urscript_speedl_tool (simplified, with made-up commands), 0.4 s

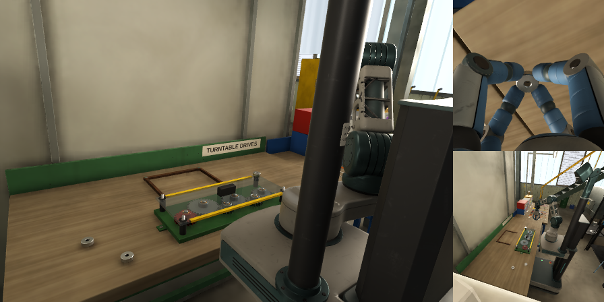R 431 364 1039, 0 100 1, -81 0 58, 21, tips 0 -21 155, 20 0 155, 0 19 155, -21 0 155. Base. Camera 443, 2 30 96, 100 -6 0

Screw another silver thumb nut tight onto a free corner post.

speedl(in_tool([0.175, 0.049, -0.084, 0.00, 0.01, -1.23]), a=5)
rq_move(244)
set_thumb([0.000, 0.000, 0.000])
set_index([0.000, 0.000, 0.000])
set_middle([0.000, 0.000, 0.000])
set_ring([0.000, 0.000, 0.000])
set_base([0.000, 0.000, 0.000])
